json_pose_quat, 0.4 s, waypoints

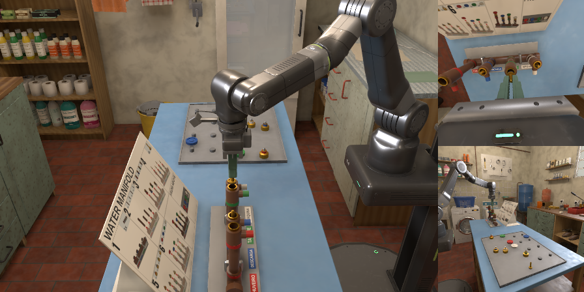R 592 288 232, 0 0 -100, 0 -100 0, 7. Base. Camera 602 1077 791, 2 -85 -52, -100 -1 -3
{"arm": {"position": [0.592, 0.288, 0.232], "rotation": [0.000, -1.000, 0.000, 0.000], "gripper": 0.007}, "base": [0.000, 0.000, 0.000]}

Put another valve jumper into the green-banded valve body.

{"arm": {"position": [0.592, 0.288, 0.215], "rotation": [0.001, -1.000, 0.000, 0.000], "gripper": 0.000}, "base": [0.000, 0.000, -0.001]}
